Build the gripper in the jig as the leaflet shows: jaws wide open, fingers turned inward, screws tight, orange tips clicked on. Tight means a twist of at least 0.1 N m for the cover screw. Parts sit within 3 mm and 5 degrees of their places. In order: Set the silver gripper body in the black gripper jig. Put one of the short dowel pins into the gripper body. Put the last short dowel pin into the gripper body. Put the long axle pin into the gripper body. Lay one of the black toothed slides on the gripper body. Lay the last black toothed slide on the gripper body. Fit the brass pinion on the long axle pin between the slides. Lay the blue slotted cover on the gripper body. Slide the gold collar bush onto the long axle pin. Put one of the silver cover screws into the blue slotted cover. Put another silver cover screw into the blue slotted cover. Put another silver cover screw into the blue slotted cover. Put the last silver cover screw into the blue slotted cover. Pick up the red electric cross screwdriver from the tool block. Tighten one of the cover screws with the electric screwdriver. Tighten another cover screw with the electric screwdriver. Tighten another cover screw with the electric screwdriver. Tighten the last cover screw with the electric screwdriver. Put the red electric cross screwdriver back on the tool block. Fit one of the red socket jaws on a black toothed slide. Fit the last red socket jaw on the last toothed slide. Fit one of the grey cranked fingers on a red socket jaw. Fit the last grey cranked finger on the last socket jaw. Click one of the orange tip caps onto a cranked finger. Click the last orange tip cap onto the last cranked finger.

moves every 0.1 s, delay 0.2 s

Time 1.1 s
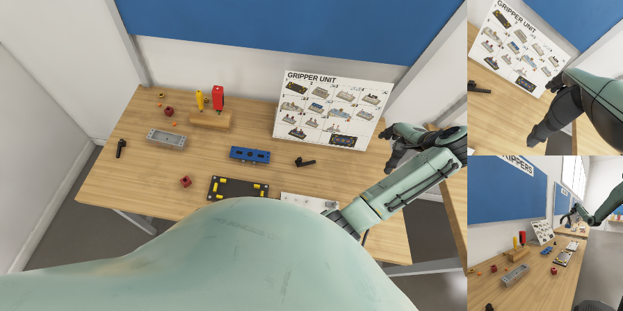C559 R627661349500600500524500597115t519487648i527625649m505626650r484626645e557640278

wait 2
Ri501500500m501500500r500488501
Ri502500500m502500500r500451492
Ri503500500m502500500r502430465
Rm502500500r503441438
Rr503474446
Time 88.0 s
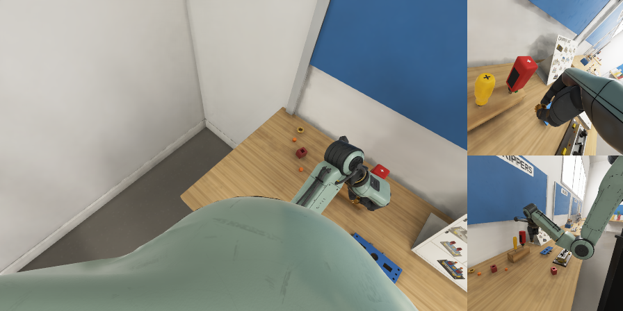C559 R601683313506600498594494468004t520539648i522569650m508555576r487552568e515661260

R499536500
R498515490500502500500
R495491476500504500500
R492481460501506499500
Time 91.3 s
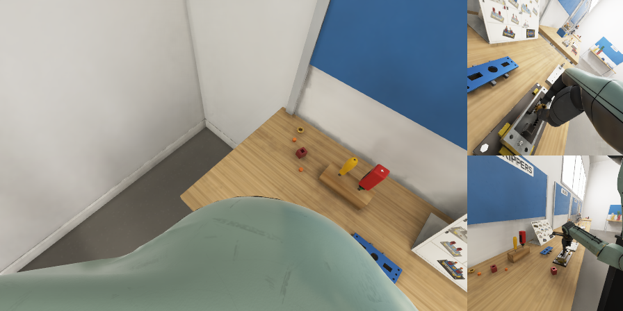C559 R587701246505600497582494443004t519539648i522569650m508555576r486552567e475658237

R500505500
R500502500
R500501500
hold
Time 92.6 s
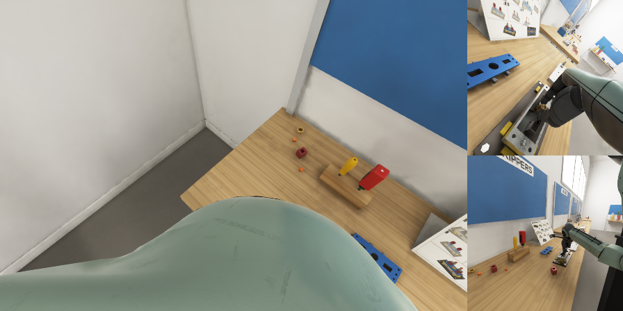C559 R587704246505600497582494443007t519537649i521571650m508555576r486552567e474658237

Rt501492500i499509500m500499504r501497507
Rt500496500m500499509r501497508
Rt501497500m500501506r501498507
Rt500497501m500500503r500500505
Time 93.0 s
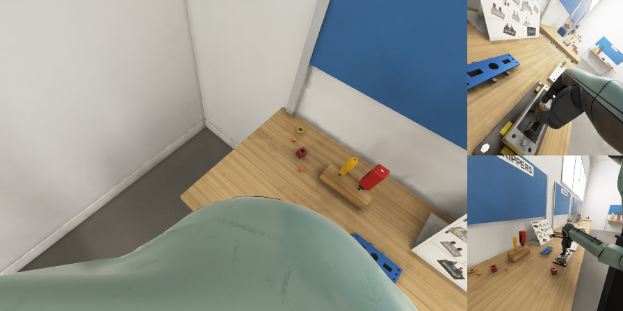C559 R587703246506600497582494443015t519533648i520579650m508553579r486549572e474658237

Rm499500503r500500504
Rt500496501m499500503
hold
Rt501495501m500500503
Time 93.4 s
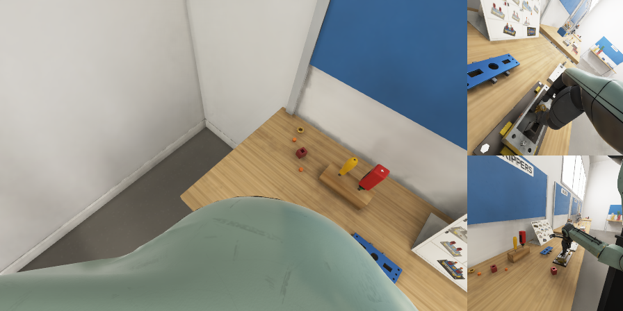C559 R587703246506600497582494443016t519532649i520581650m508553586r487548579e474658237

hold
R499500500t500493501i499501500
R499496501t500489500i499504499
R500491501500499500500t500484500i499507500
R505487504500494500500i499510500
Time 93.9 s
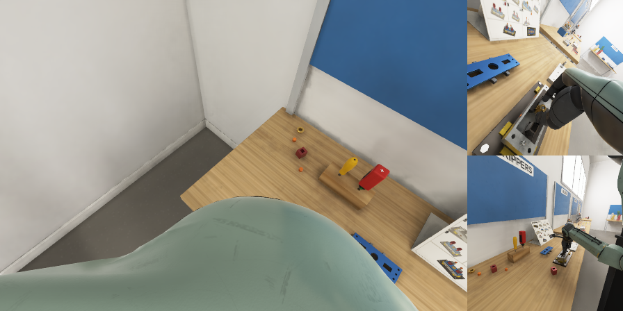C559 R587703246505600497582494443022t519527649i520582650m508553589r487548580e474658237

R511487509500488500500t500490500i500511500
R518491514500480501500t500488500i500511500
R524495519501473501500t500489500i500511500
R527497521501471501500t500491500i500511500
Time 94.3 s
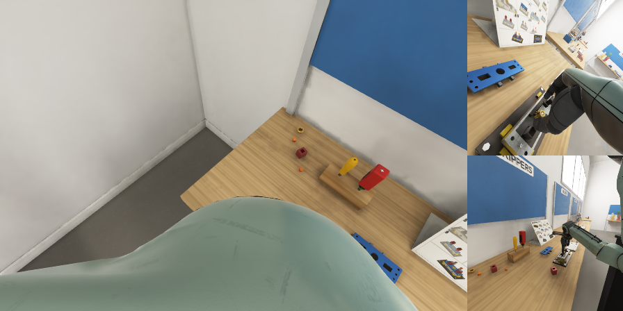C559 R593698251505600498593495465045t519511649i520597650m508553589r487548580e477659239

R527498521500470501500i500508500
R528499521500469501500t500499500
R528500522501469501500
R529502523501468501500
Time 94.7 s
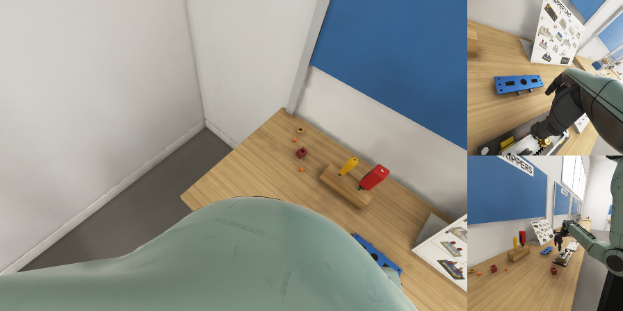C559 R603697259503600500600497505056t519504649i519606650m508553589r487548580e489662244

R529503523500468501500
R527504521500471501500
R523505519501474501500
R518505515501479500500
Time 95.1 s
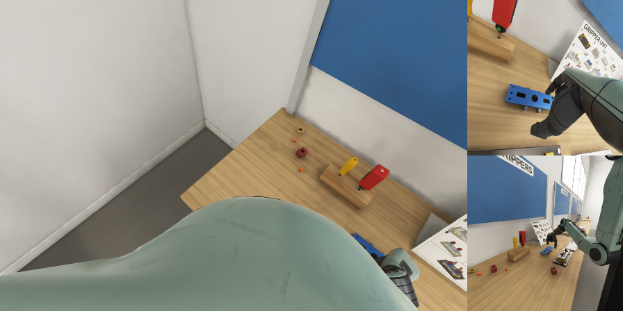C559 R615699269501600500587500550056t519505649i519607650m508553589r487548580e508662246

R513506510500485500500
R507506507500490500500
R504506504500495500500
R502504502500498500500
